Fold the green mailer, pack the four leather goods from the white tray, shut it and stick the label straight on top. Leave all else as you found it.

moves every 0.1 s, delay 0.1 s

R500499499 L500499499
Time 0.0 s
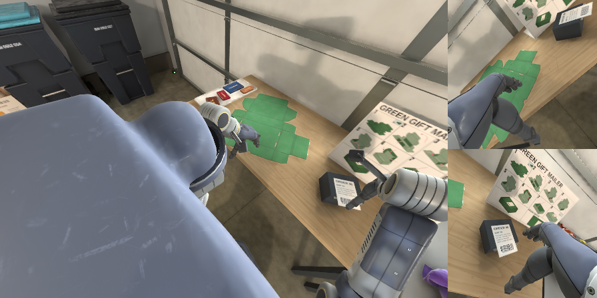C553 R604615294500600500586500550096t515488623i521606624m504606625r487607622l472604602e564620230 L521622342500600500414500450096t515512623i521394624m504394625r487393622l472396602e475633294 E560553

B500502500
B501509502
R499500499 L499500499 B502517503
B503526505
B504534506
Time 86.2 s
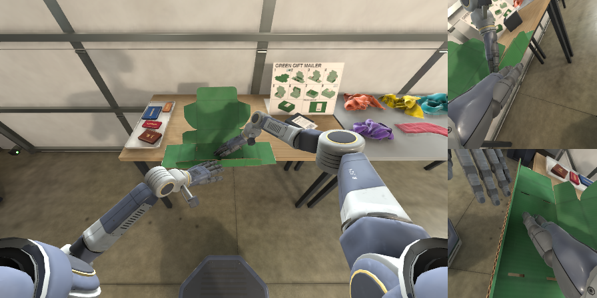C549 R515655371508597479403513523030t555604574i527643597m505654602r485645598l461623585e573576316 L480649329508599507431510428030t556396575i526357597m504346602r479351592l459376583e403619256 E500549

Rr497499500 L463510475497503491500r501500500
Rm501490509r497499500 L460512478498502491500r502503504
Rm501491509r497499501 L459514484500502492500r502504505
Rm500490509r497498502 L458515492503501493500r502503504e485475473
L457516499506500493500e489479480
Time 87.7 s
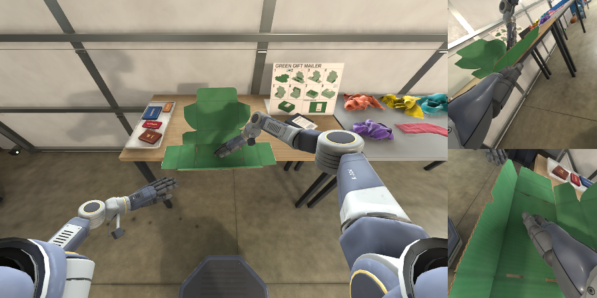C549 R514655371508597479403513521029t555604574i527643597m505652603r482643599l461623585e573577317 L435665320536591520433540438030t556396575i526357597m504346602r482355597l459376583e391603224 E500549

L506503508503496500500e501503502
Rm498490510r499500501 L511508518507492500500e507511503
L511505525509492500500e510516506
Rr499501500 L509497529508494499500
Rm498491510r499501499 L507489528505496499500
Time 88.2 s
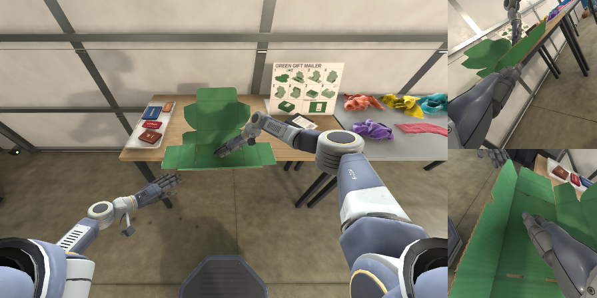C549 R515655371508597479403513521029t555604574i527643597m505652603r482644599l461623585e573577317 L439667327533589531438545436030t556396575i526357597m504346602r483355597l459376583e393607226 E500549

Rm498491509 L506484525502499499500
Rm498492509r499501499 L508483521501501500500m500501501
L510486517m499501500
Rm497492509r499502498 L508491510501500500500
Rm497492508r499501498 L503498502m499498498e500500503
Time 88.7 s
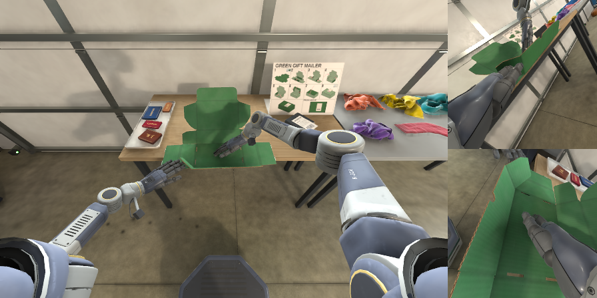C549 R515655371508597479403513522030t555604574i527643597m505654602r482645598l461623585e573577316 L443660340534587535440549437029t556396575i526357597m505349605r483355597l459376583e391608236 E500549

L492508491503499500500m499497497e508507487
Rm498490510 L479517481505498500500m500497496e518514473
Rm498492508 L471523476506498500500m500497496e523516470
Rm498493507 L470527476506498501500m500499499e510503479
Rr500502496 L471533486508497503500e503500493
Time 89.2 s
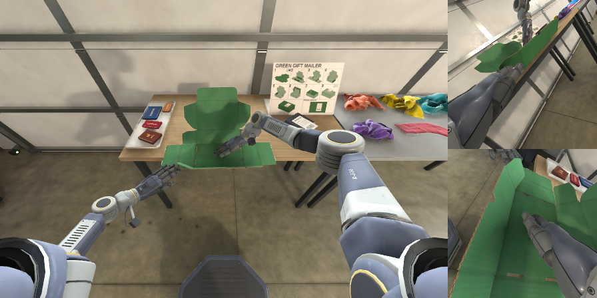C549 R514654371508597479403512522029t555604574i527643597m504652604r482644599l461623585e573577317 L435666335533585542441553439030t556396575i526357597m504346601r483355597l459376583e398613227 E500549

Rm498493506r500502496 L473538499510495506500e512512504
Rm498494505r500502495 L483532512510496506500e520522512
L493519521507497505500
Rm498494505r501502495 L499508525503497504500
Rm498492506r501501498 L502501526
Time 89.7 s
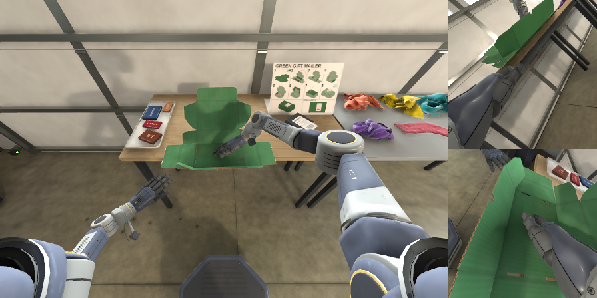C549 R515655371508597479403513521030t555604574i527643597m504654601r482645596l461623585e573577317 L424681337523579557441558444030t556396575i526357597m504346602r483355597l459376583e405619229 E500549

Rr501500501 L503498525501499502500
Rr500500502 L503498523502498501500
Rm498491509r500499503 L502498514
Rr500500501 L501499504
Rr500498503 L500499500500500501500
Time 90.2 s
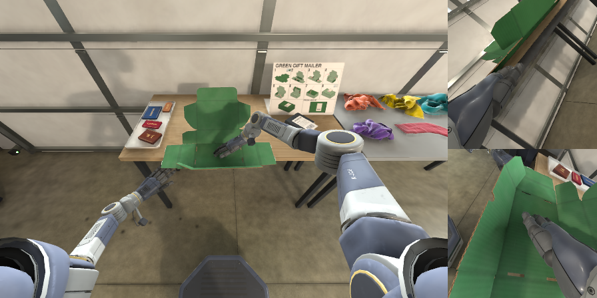C549 R515655370509597478403514521030t555604574i527643597m504654599r483647595l461623585e573577316 L424682349520578559442558443030t556396575i526357597m504346602r483355597l459376583e406622238 E500549

hold
Rm499491510r500497503
L502494500501500500500
Rm499491510 L502486500502500499500
Rm498490511r499497503 L502482502502501498500
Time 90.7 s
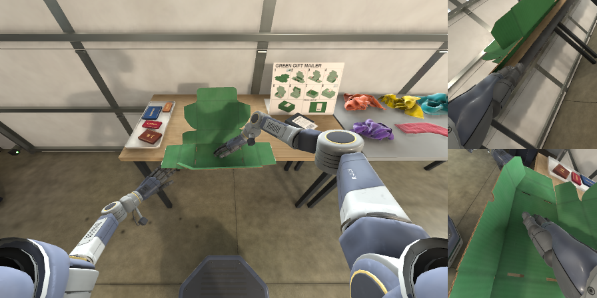C549 R515655370509597478403514521030t555604574i527643597m504654600r483646596l461623585e573577316 L424681349519578560441558443030t556396575i526357597m504346602r483355597l459376583e406622238 E500549

Rm498489512 L502481505502501498500
Rm498490511 L501482513503503498500
L501485520503505497500e497500524
Rm499491510r500498503 L503483522501508496500e496498530
L507477520498511494500m500499499e491492532
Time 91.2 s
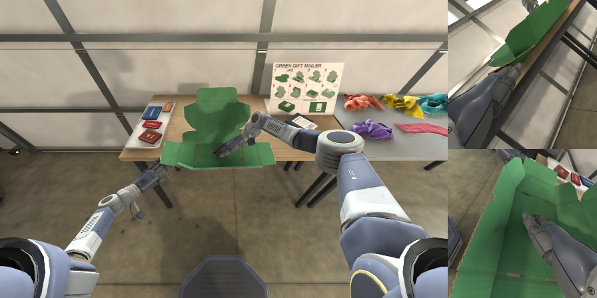C549 R515655371509597479403513521030t555604574i527643597m504653602r482645597l461623585e573577317 L425671355525574562441563449029t556396575i526357597m504347603r483355597l459376583e404621242 E500549

L511473518495513493500
Rm498492508 L515473515493513493500m500498497
Rr499499501 L518472510491512495500e489484528
L521471506489512499500i500498498m500498497e489482524
Rm499491509 L525472504489512503500i501497497e486477524
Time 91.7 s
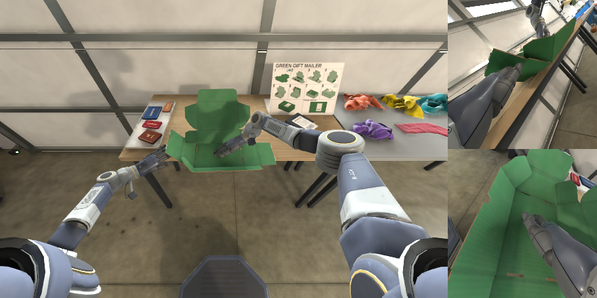C549 R515655370508597479403513522030t555604574i527643597m504653602r482645598l461623585e573577316 L432658363546576546438565456028t556396575i526358599m504348603r483355597l459376583e397613259 E500549

Rm499491509 L529475502490512506500e486473525
L531480502492512509500m500500501e490473527
L532486503494512510500i502497496e495474530
L528491504495510512500i501498496
Rr500499501 L522494504495509514500i500499498m502499499
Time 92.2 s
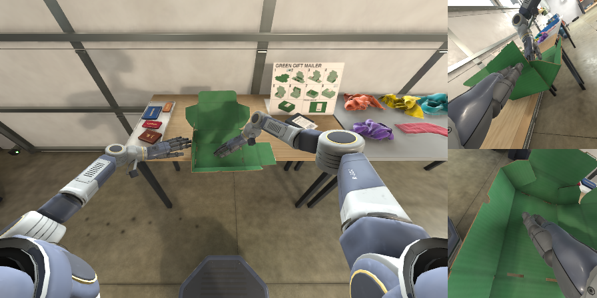C549 R515655370508597479403513522030t555604574i527643597m504653602r482645598l461623585e573577316 L447647365544587521421549462030t556396575i527355596m503347602r483355597l459376583e391599273 E500549

L517494503495507515500i500499499m503500500
L515495502495506515500i500499498
L514496502495505516500e506468528
L513497502495504516500i500500499m504500499e509468528
Rm499492508 L509498501497503511500i499501501
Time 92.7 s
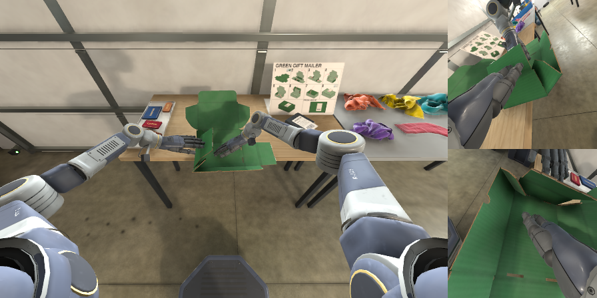C549 R515655370508597479403513522029t555604574i527643597m504653602r482644598l461623585e574577316 L455644366520598507408521468030t556396575i527355595m503347602r483355597l459376583e392584288 E500549

hold
Rm498492508r500499500 Lm504499499
L501502499499501501500
Lm505499499
Rm498493507
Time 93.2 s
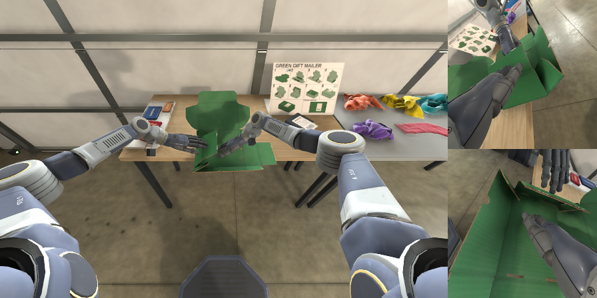C549 R515655370508597479403513522029t555604574i527643597m505653603r483644598l461623585e574577316 L457643367511599504405512470030t556396575i526356596m503347602r483355597l459376583e394578292 E500549

Rr499501500 L502501498500501500500m504500500
L497500498501500496500m504500500
Rr499500501 L490498497503499492500m504500500
L480490495503498492500
L472481495502498494500e487499482
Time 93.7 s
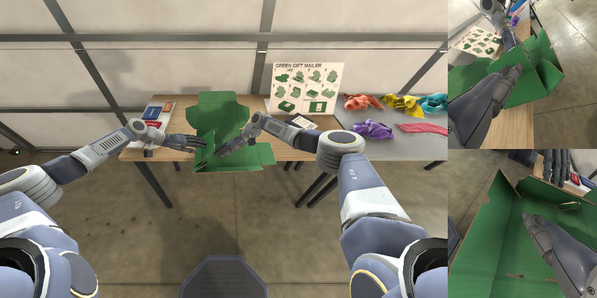C549 R515655370508597479403513522030t555604574i527643597m505653602r482645597l461623585e573577316 L455643366518598506407519469030t556396575i526356596m505347602r483355597l459376583e392582288 E500549

Rr500499500 L468471496500498500500e486483487
L469463497498498506500m499500500e488470495
L477458498496500512500e494458506
Rr500498502 L488456500494502515500m498499500e502453514
Rr500500501e491501502 L503463502494503516500m498499500e511455521
